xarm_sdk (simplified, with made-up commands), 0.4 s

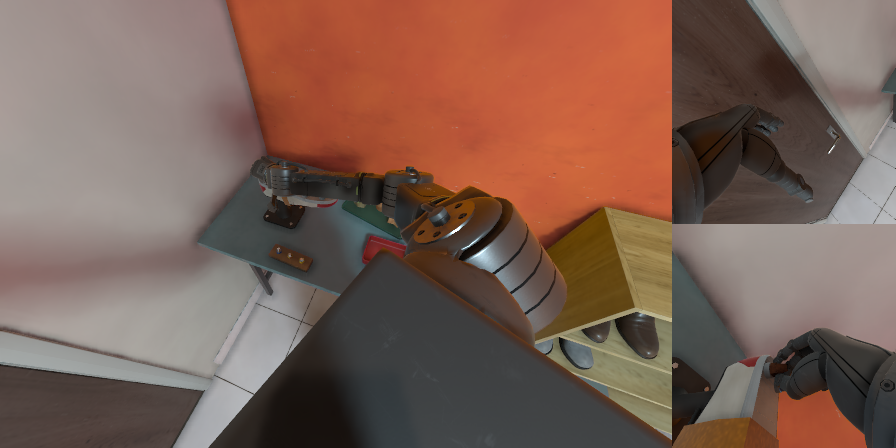R 642 -363 959, 39 -45 -80, 92 27 30, 2, tips 11 34 102, 22 55 106, 5 41 102, -8 34 48, -18 35 44. L 364 433 1553, 0 0 -100, -100 0 0, 81, tips 13 10 103, 18 -89 104, 3 -89 105, -11 -90 102, -24 -88 86. Base. Head -50 54. Camera 97 -57 1523, 38 -44 -81, -76 -65 0
right.set_servo_cartesian([642.2, -363.2, 959.1, 159.5, 31.3, 95.4])
right.set_gripper_position(18)
right.move_thumb(10.5, 33.5, 101.7)
right.move_index(22.4, 54.8, 106.2)
right.move_middle(4.9, 40.9, 101.5)
right.move_ring(-7.9, 34.4, 48.5)
right.move_little(-18.3, 34.5, 43.9)
left.set_servo_cartesian([364.3, 432.7, 1553.1, 180.0, 0.1, -90.0])
left.set_gripper_position(850)
left.move_thumb(12.7, 10.3, 103.3)
left.move_index(17.7, -89.0, 104.3)
left.move_middle(3.3, -89.5, 105.3)
left.move_ring(-10.6, -90.1, 102.1)
left.move_little(-23.6, -87.9, 85.7)
base.move(0.0, 0.0, 0.0)
head.move(-49.5, 54.2)

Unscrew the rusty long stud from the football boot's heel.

right.set_servo_cartesian([644.3, -359.7, 955.5, 159.6, 31.3, 98.6])
right.set_gripper_position(173)
right.move_thumb(11.7, 23.9, 102.5)
right.move_index(21.8, 59.7, 105.5)
right.move_middle(5.9, 54.1, 103.2)
right.move_ring(-7.9, 33.9, 50.5)
right.move_little(-17.8, 33.5, 45.9)
left.set_servo_cartesian([367.1, 433.3, 1552.4, 179.9, 0.1, -90.0])
base.move(-0.2, 0.0, 0.0)
